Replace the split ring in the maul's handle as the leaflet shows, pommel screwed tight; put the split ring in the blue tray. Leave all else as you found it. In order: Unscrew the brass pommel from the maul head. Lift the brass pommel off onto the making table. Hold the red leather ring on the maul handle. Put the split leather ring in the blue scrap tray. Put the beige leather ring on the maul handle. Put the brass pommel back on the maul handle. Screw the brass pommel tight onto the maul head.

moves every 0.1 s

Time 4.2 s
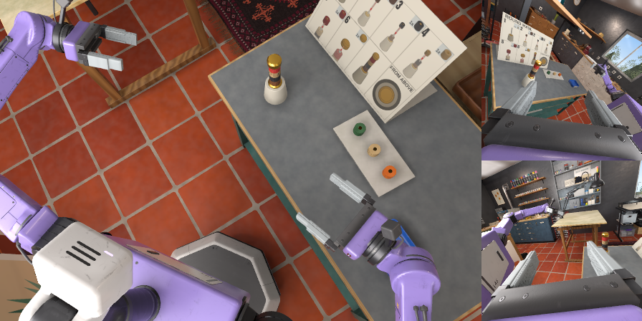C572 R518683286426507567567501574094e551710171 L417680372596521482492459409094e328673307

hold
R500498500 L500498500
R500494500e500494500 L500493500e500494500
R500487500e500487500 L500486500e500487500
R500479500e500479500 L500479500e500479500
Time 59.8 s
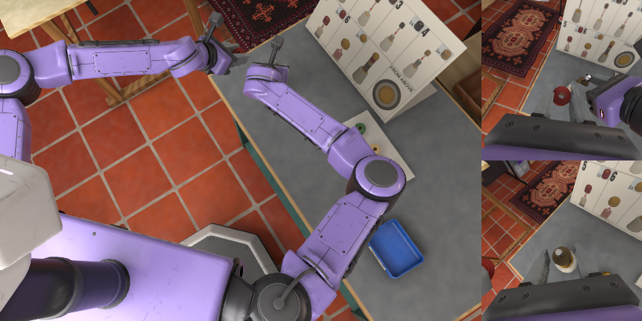C572 R500731386513576564598500480034e545673287 L479712387552572546566500425031e375645338

R501500500500500500460
R500499500500500500490
R500499500500500500490
R500499499500500500490
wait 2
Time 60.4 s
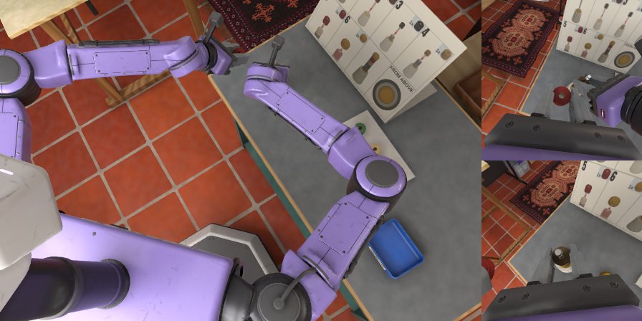C572 R501730386513576564598500480032e545673287 L479712387552572546566500425031e375645338

R500500500
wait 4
R500495500
R500488500e502498499
R500476500e504493499
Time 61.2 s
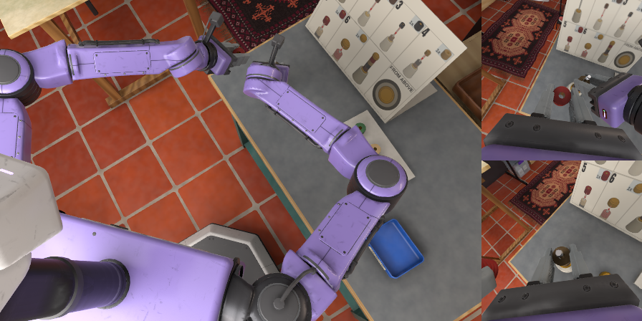C572 R501728386513576564598500480032e545672287 L479712387552572546566500425031e375645338

R500466500e505490499
R500460500e505485500
R501458499500501500500e505484500
R506467493500504500500
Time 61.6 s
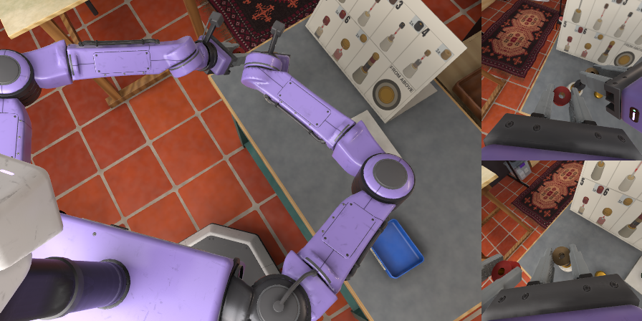C572 R501716386513576564598500480032e547668287 L479712387552572546566500425031e375645338

R512477485500507501500
R523493472499511501500
R531505461499514502500e524500474
R539515452498516502500e527502468
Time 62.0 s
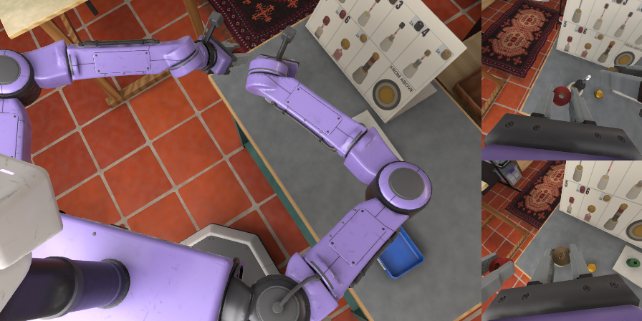C572 R508713377520576562595502468032e552665282 L479712387552572546566500425031e375645338

R542521448498518503500e528506462
R544524446498518502500 L500500500
R544526444498518502500
R544526444498518501500
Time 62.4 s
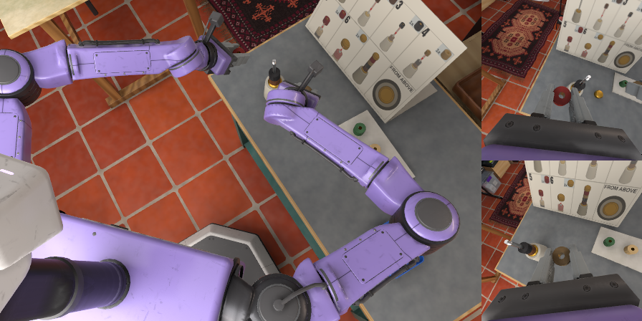C572 R522720359529578556586504450032e561667269 L479712388552572546566500425031e375645338

R543527443497519501500e520501457
R543526443497519501500e517501457
R543526443497519501500e515500456
R543525442498520500500e513497456
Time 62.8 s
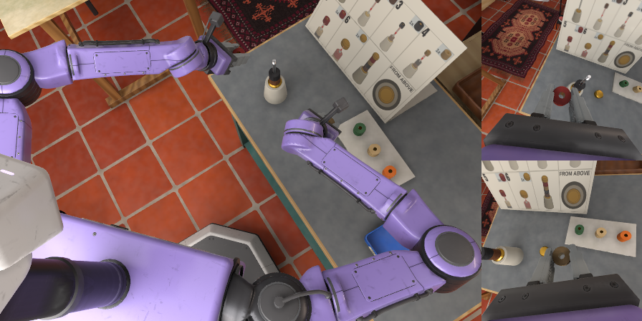C572 R534728342538579548575504434032e567667254 L479712387552572546566500425031e375645338

R542524441498520500500e510496456
R542523440498520500500
R542523440498520499500
R542522440498521499500
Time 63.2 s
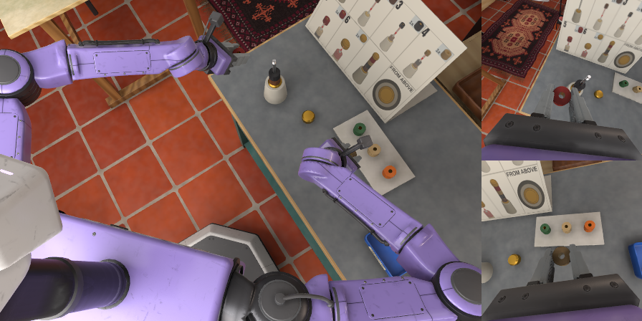C572 R548735323547580537559503419032e570665239 L479712387552572546566500425031e375645338

R541522439498521498500
R539520439499521498500
R539519438499521498500
R537517437499522497500
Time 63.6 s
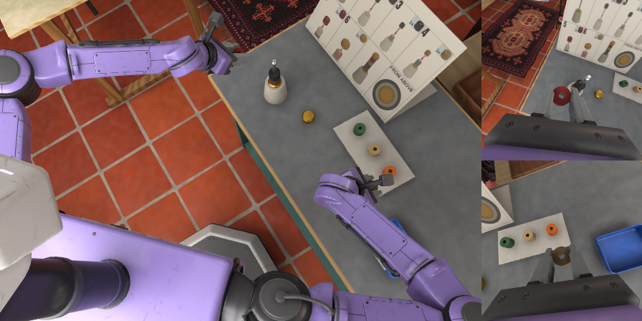C572 R563743299557580521535500406032e570661226 L479712387552572546566500425031e375645338

R537516436500522497500
R535515435500522497500
R534514436500521497500
R530511440500520497500
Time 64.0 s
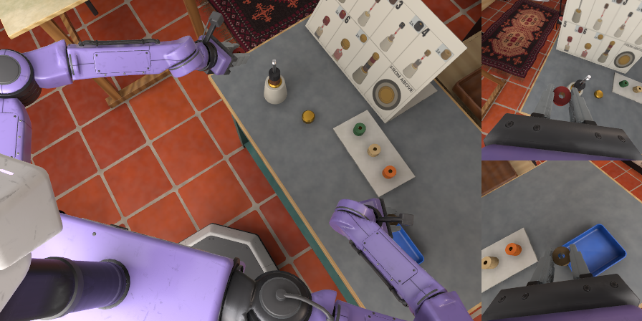C572 R574748278563578506510500401032e569656215 L479712387552572546566500425031e375645338

R525509448500517497500
R518506461500513498500
R511504474500508498500
R505502486500504499500
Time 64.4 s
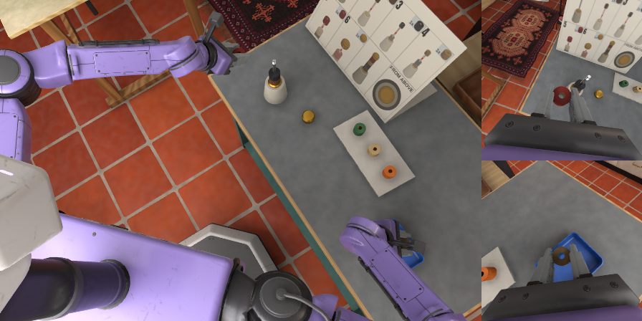C572 R580750265565576497496500400032e566652208 L479712387552572546566500425031e375645338

hold
R501500498500501500500
R500500500
hold
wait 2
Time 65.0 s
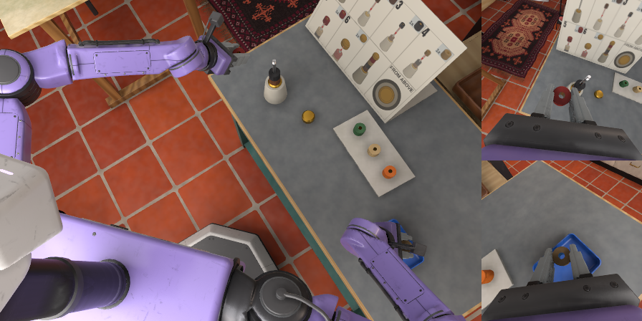C572 R580751264565576496495500400032e566652208 L479712387552572546566500425031e375645338

R496503499
R493507499
R490514498
R489520499
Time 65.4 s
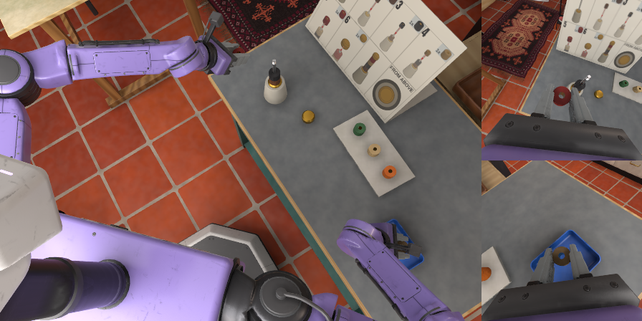C572 R578753264565576497495500400032e567653210 L479712387552572546566500425031e375645338

R492523499
R495523500
R498520499
R499517499500500501513
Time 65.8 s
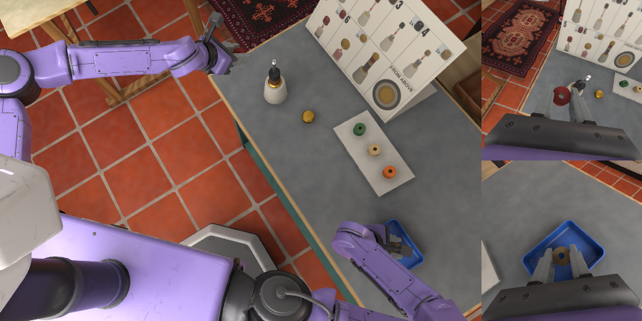C572 R577761264565576496495500400034e569657215 L479712387552572546566500425031e375645338

hold
R500505500
R500501501500500500500
hold
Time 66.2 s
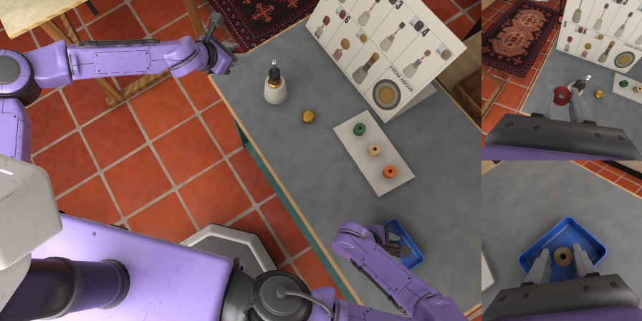C572 R577763264565576496495500400045e569659217 L479712387552572546566500425031e375645338

hold
hold
R499495500
R498490500
R497480500
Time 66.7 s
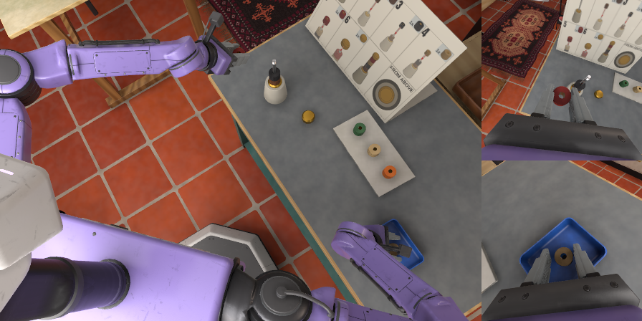C572 R577762264565576496495500400045e569658216 L479712388552572546566500425031e375645338

R495473501500499500503
R495472507500497500500
R495478515499494500500
R497488530499490500500
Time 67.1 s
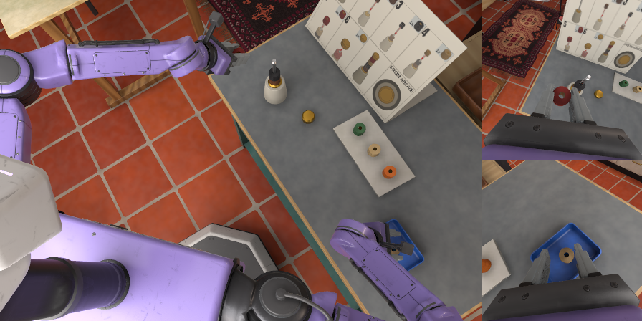C572 R575754265565576498496500400048e568655211 L479712387552572546566500425031e375645338

R498497542498487500504
R497503554498483501500
R495504563498480501500
R492503567499479501500
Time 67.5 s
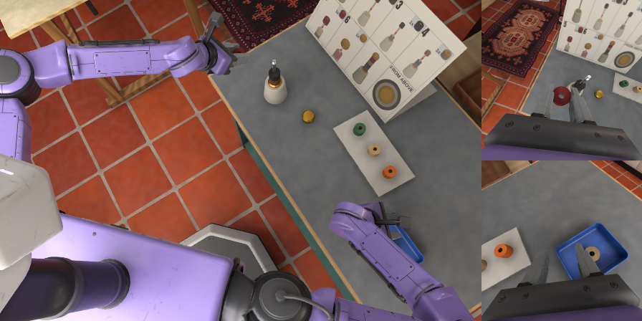C572 R574753282564577508515497401052e569659219 L479712387552572546566500425031e375645338

R490500568499478501500
R487498568500478502500e501515530
R486495567500477502503
R484494566501478502500
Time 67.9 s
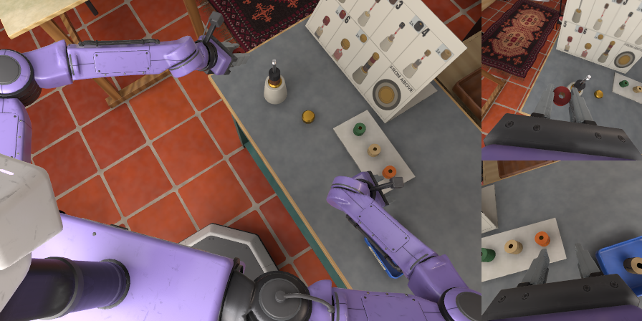C572 R572753302560578520536497407052e571664230 L479712387552572546566500425031e375645338

R484493564501479502500
R486494559502482502500
R488497549502485501500
R492499536502489501500
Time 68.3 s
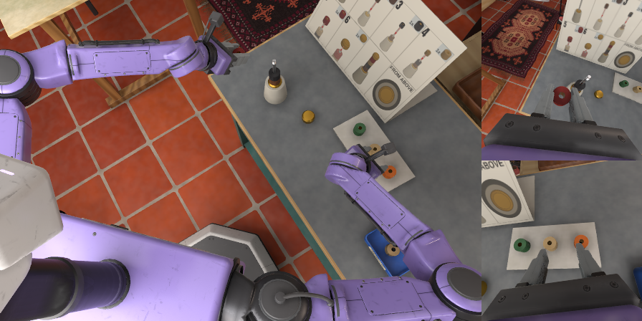C572 R567751323552579534557498418055e570666239 L479712388552572546566500425031e375645338

R495500524502492501500
hold
R499500505
hold
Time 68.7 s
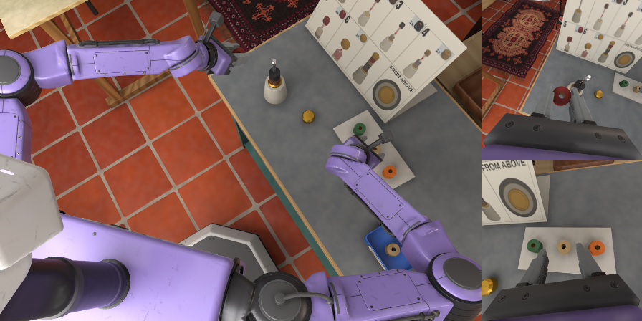C572 R565751331548578540564500423055e570667242 L479712387552572546566500425031e375645338

R499500500500500500500
hold
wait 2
R502504500
R504509500
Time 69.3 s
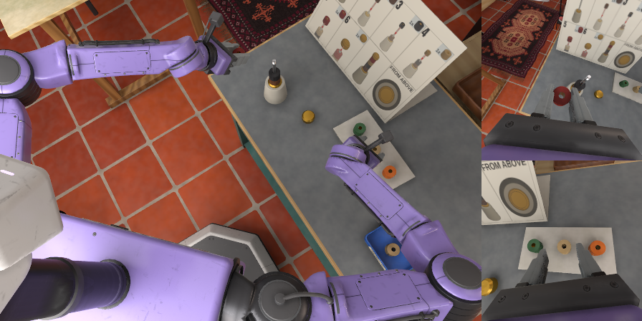C572 R565751331548578540564500423055e570667243 L479712387552572546566500425031e375645338

R507515502
R509519504e497510506
R510521507
R511520508
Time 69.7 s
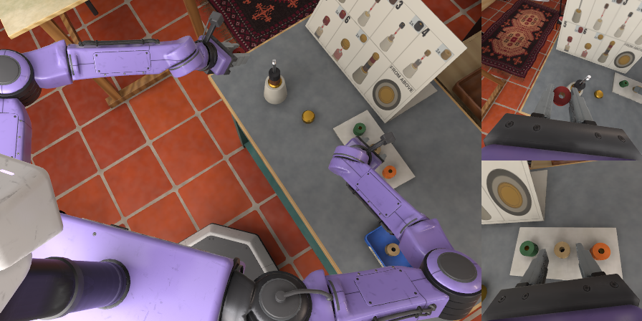C572 R568757332548579539564500423055e569670244 L479712387552572546566500425031e375645338

R510516508
R508512506
hold
R502503501
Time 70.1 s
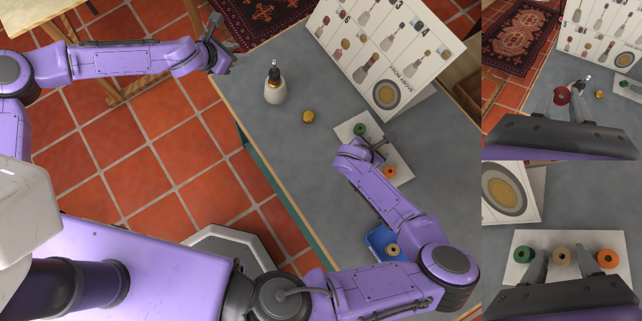C572 R571762334548578539564500423055e568672247 L479712388552572546566500425031e375645338

hold
R500500500500501500460
R500500500500501500460
R500500500500500500460
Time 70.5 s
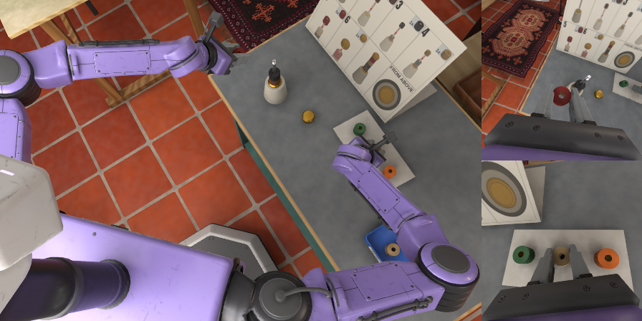C572 R571762334548578539563500422032e568672247 L479712387552572546566500425031e375645338

hold
hold
hold
R500495500
R500489500
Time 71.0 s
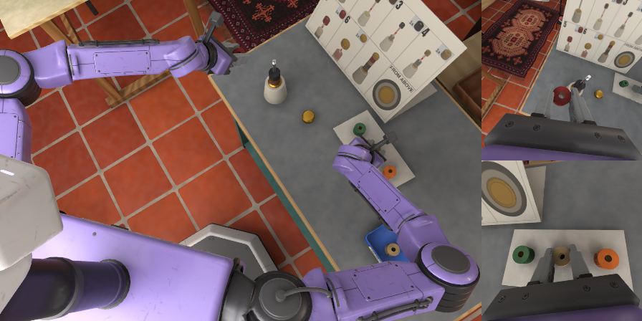C572 R571762334548578539564500423032e568672247 L479712387552572546566500425031e375645338

R498479502500499500500
R493471504500497500500
R482467511500492501500
R471466518500487501500
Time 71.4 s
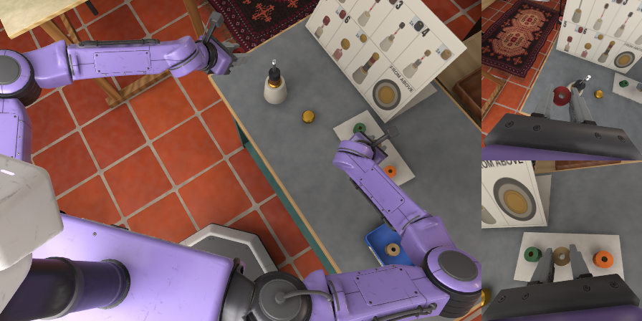C572 R569754335546579541566500425032e569668245 L479712387552572546566500425031e375645338

R459468526499483502500
R451470530499480502500e498498512
R446471532499479502500
R445471532500478502500
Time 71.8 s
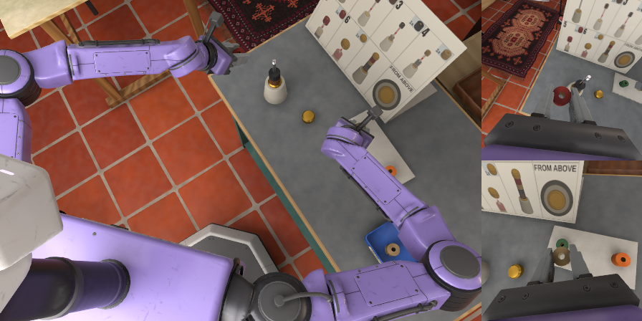C572 R555744345535580549580501440032e569667248 L479712388552572546566500425031e375645338

R444470531501478502500
R445470530501478501500
R444469530501479501500e493498524
R444469529501479500500
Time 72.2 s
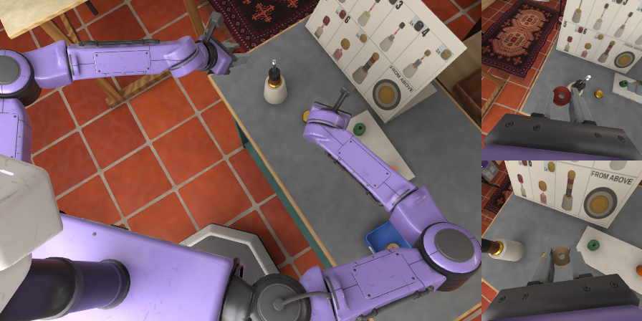C572 R538735354522580556591502460032e567665256 L479712387552572546566500425031e375645338

R445468529501479500500
R445468528501479500500
R446467528501479499500e486493531
R447468526501480499500e484495531
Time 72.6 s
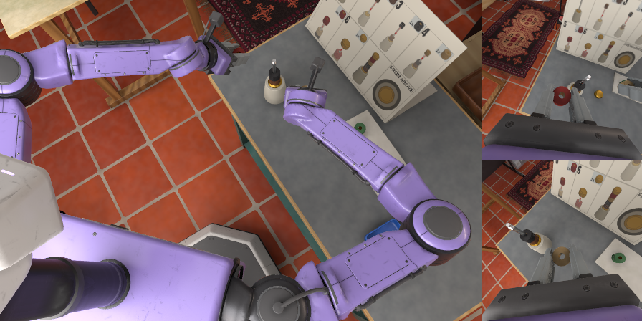C572 R520724364509579560598502483032e563663266 L479712387552572546566500425031e375645338

R452471523501482498500e485496527
R459476520501485499500
R470482514501489499500
R480489509501493499500
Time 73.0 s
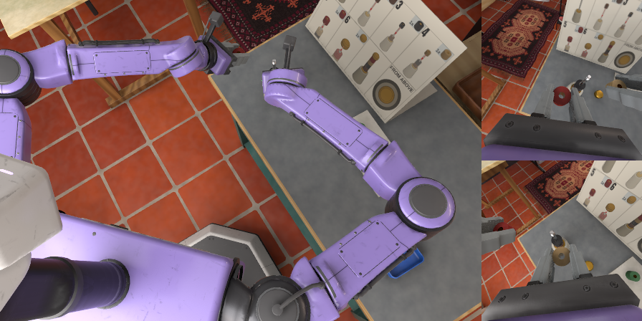C572 R503715373497579561600500504032e559662275 L479712388552572546566500425031e375645338

R490494504
R496497502
hold
hold
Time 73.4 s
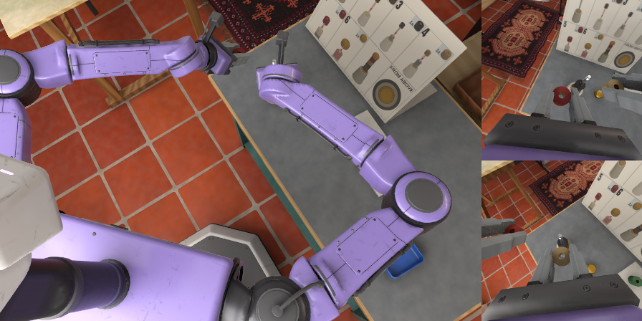C572 R501713374496578562600500507032e557661276 L479712387552572546566500425031e375645338

R500500500
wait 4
R499500505
R499501512
R498501523
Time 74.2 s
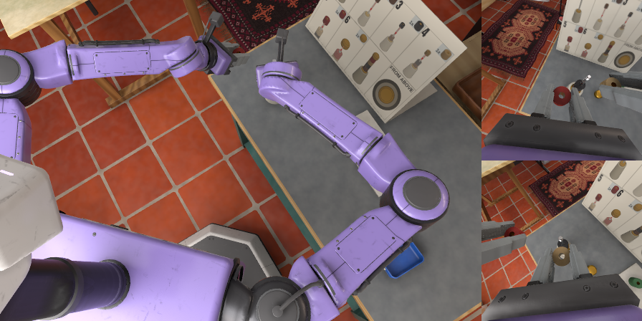C572 R501713376496579562600500507032e557661277 L479712387552572546566500425031e375645338

R497502529
R497501529e484504518
R497501523
R498501514
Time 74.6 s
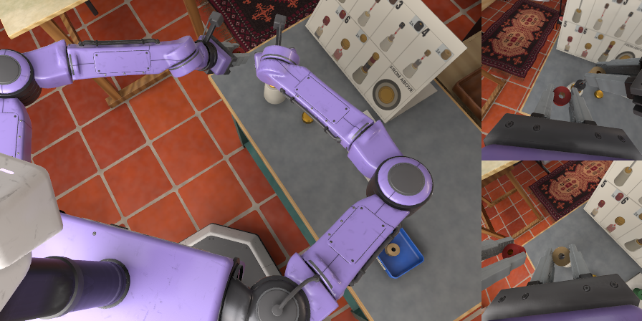C572 R500714385496579561600499507032e552662283 L479712388552572546566500425031e375645338

R499502506
R500504502
R500506500
R500507500
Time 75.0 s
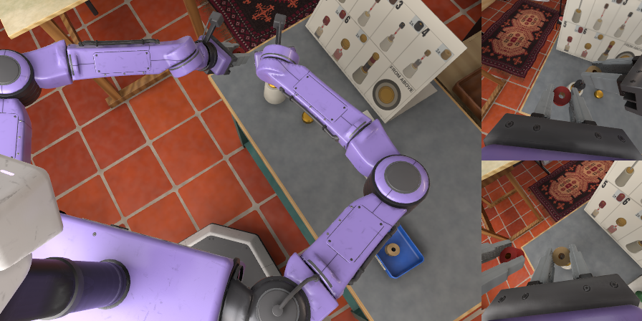C572 R500715386496578562600500507032e551663284 L479712387552572546566500425031e375645338

R500506500
R500504500
hold
hold
hold
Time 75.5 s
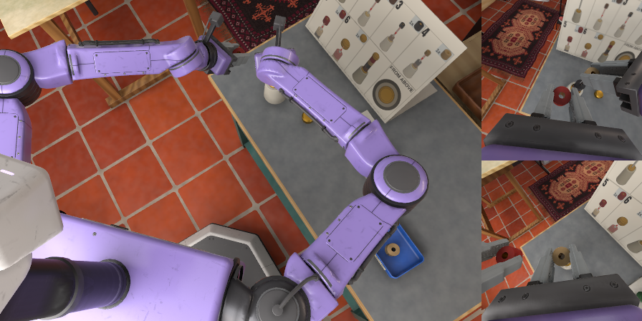C572 R500717386496578562600500507032e551663284 L479712387552572546566500425031e375645338

R500505499
R500510499
R500519499
R500526500e497513500
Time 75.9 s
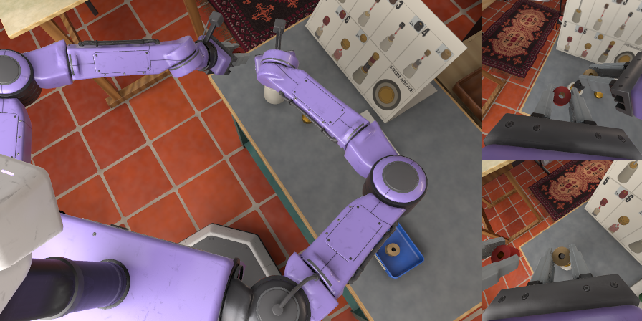C572 R500720386496578562600499507032e550664284 L479712387552572546566500425031e375645338

R500531499e496514501
R500528501e496515500
R500521500
R500514499500500501523
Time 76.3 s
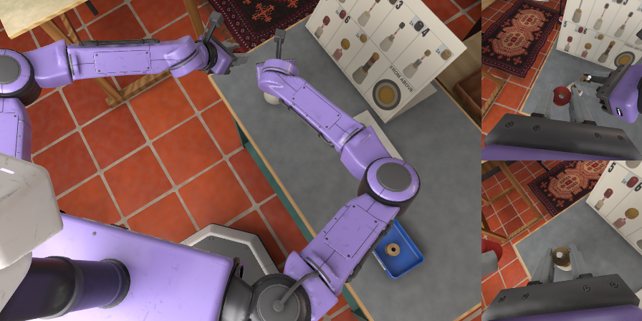C572 R500729386496579562600500507032e549669285 L479712388552572546566500425031e375645338

R500508499
hold
hold
hold
hold
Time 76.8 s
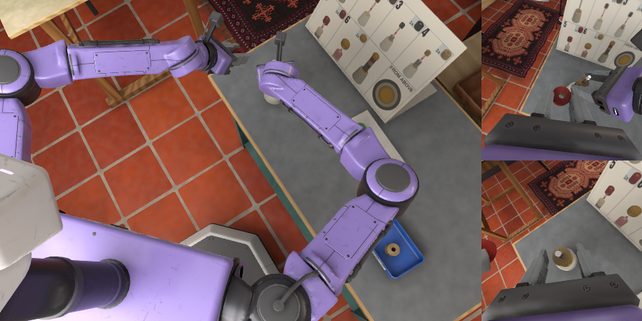C572 R500731386495579562600500507055e549669285 L479712388552572546566500425031e375645338

R500495498
R500490495
R501480490
R501472486
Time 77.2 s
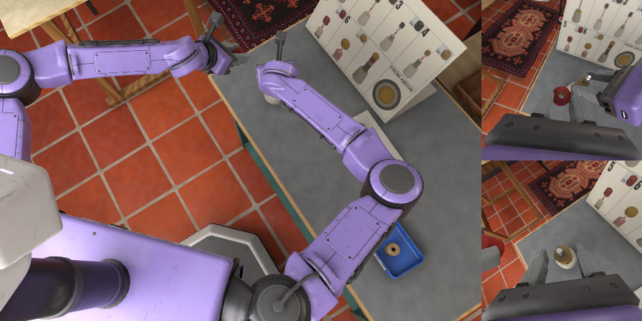C572 R500727384495578562600500507055e550668284 L479712388552572546566500425031e375645338

R503469483499500499500e514487488
R504473482497500499500
R509490483493500499500
R514509484488500499500
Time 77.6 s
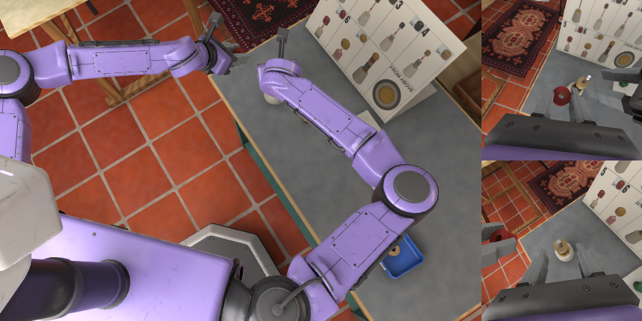C572 R502719378496581559600500507055e554664280 L479712387552572546566500425031e375645338

R520530483483499499500 L503500498
R525543482479499498500e497507502 L507500495
R528549481477500498500e495511503 L515500489500501500500
R530551479476500498500 L521501483500502500500
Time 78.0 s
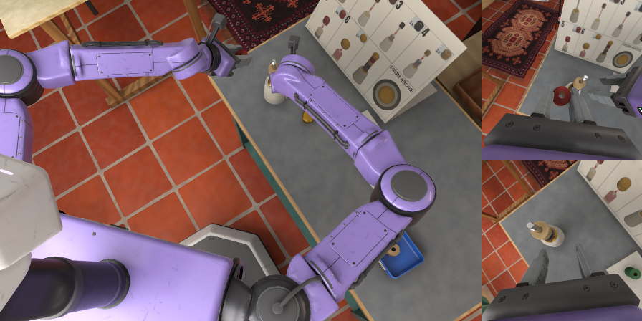C572 R510733372497592538600500508055e554665280 L482712385552572546566500425031e376645338

R530549479476500498500 L526501479500503500500
R531547478477500498500 L527501478500503500500
R528543479478500498500 L522500483500503500500
R526538481480500498500e486515509 L515500488
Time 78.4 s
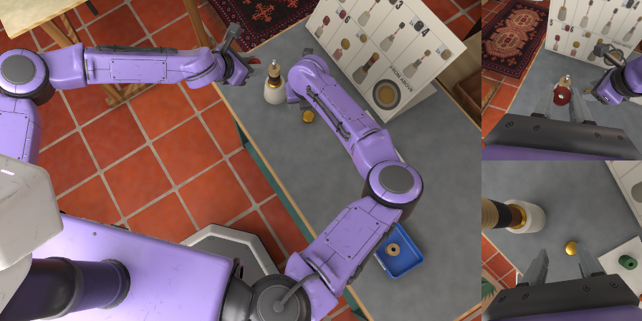C572 R520749365498599512600501508055e550669283 L490713379554572544563500423031e382645338

R519529486485500498500 L508500493
R513520490490500499500 L503500497
R507511495495500499500
hold
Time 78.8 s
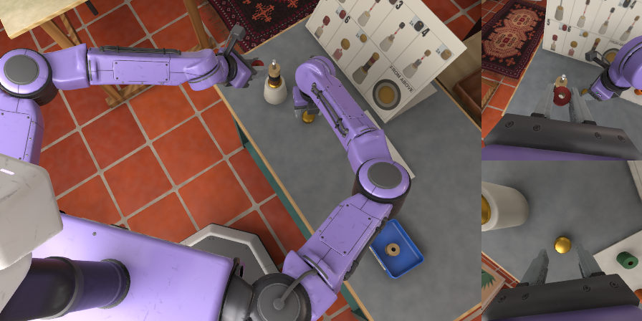C572 R524756362499600501600501508055e547672286 L491713378554572544563500422031e384645338

hold
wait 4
L503500502
L506500505
L512501510
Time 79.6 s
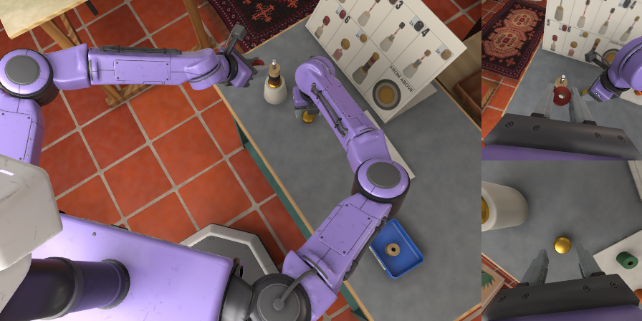C572 R524756362500600500600500508055e547673286 L492713378554572544563500422031e385646338

L517501514
L521501516
L521500516
L518500513
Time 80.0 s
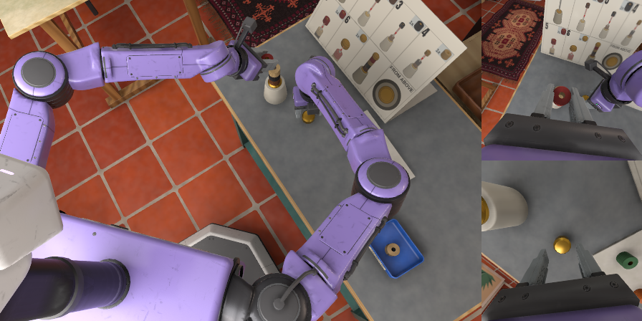C572 R524756362500600500600500508055e547673286 L498713383554572543563500422031e392648337

L513501510
L507501506
L502503503
L500504501
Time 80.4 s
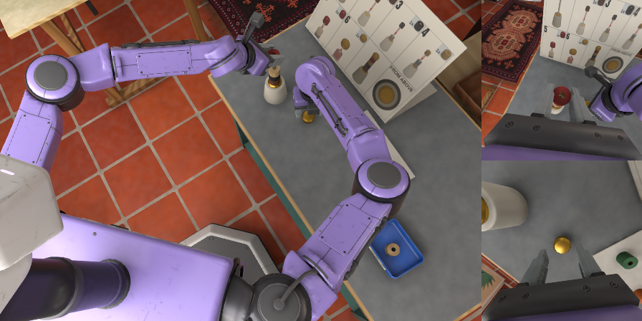C572 R524756362500600500600500508055e547673286 L502714386554572544563500422031e396650336

L500506500
L500507500
L500507500
hold
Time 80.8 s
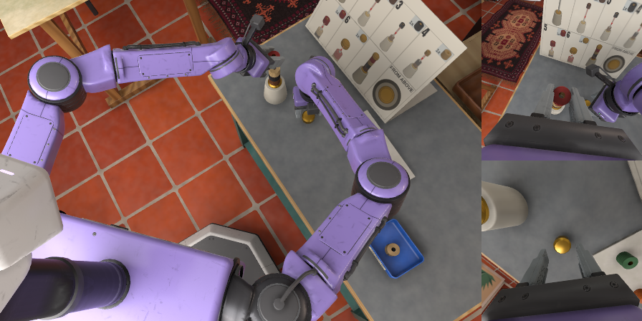C572 R524756362500600500600500508055e547673286 L502716386554572544563500422031e396651336

hold
hold
hold
R500505500499500500500 L500504499
R501510500 L500509500
